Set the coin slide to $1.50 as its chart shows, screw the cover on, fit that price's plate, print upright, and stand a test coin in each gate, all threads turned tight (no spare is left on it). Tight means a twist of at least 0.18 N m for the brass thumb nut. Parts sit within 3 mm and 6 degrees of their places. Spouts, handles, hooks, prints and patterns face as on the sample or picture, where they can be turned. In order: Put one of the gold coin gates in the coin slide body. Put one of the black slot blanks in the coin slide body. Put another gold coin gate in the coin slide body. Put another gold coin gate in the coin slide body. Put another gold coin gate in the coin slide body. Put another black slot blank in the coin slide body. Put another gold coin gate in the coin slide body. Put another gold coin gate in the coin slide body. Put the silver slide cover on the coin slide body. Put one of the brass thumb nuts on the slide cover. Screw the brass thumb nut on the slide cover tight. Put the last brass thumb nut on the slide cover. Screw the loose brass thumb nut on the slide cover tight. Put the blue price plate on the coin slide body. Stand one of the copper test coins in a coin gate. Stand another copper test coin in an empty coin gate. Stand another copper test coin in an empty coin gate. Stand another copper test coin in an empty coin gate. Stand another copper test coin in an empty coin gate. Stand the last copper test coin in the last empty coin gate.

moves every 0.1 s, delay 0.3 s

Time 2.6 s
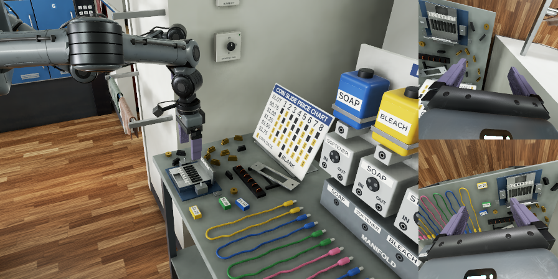C531 R482638466500600500460500591094e444543409 L467628560500600500460500591094e382600549

hold
L498503499
L496507498
L492513496
L488520493
L485527491
L483530491
L483529491
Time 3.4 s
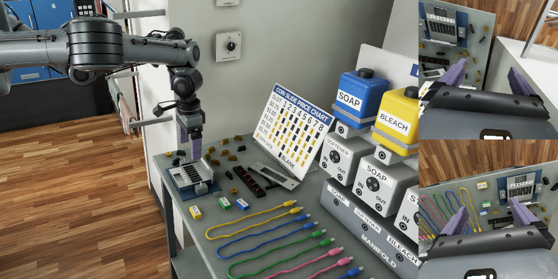C531 R482638466500600500460500591094e444543409 L464634558500600500460500591094e378605547

L484527491
L488521493
L492514495
L496507497
hold
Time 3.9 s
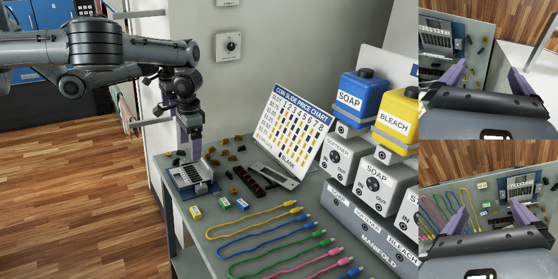C531 R482638466500600500460500591094e444543409 L455649553500600500460500591094e368615544

hold
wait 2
R498502498
R496504496501501501500
R493507493502503503500
R490509489503504503500
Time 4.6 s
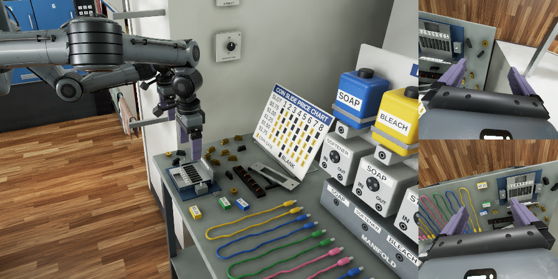C531 R482638466500600500460500591094e444543409 L454650553500600500460500591094e367617544

R488510486504504503500e494513476
R486512484505505504500e492517473 Le500500500
R484513481505506505500e490516470
R481512477505507505500e486517467 L499501500
R482509475505509504500e482514465
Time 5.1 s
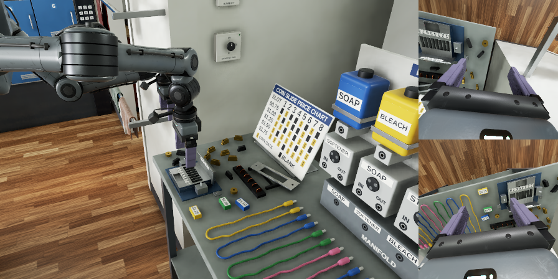C531 R477642461495600506466493594094e442548399 L454650553500600500460500591094e367616544

R480510471505510504500e477513462
R478509468505510503500e475511461
R478507465504510503500e471509462
R479504462503511502500e467506462
R478501459502512501500e462501462
